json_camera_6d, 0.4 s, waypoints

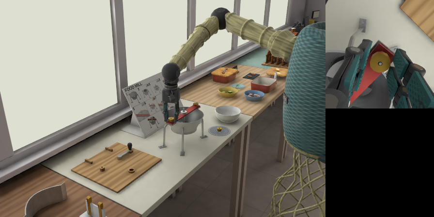R 42 41 1701, 2 92 40, -98 -7 21, 35. Base. Camera 916, -2 -92 -40
{"arm": {"position": [0.042, 0.041, 1.701], "rotation": [-0.221, 0.392, -0.893, -0.975, -0.072, 0.210], "gripper": 0.035}, "base": [0.000, 0.000, 0.000]}

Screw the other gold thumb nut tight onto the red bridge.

{"arm": {"position": [0.042, 0.041, 1.701], "rotation": [0.593, 0.314, -0.742, -0.805, 0.249, -0.538], "gripper": 0.035}, "base": [0.000, 0.000, 0.000]}
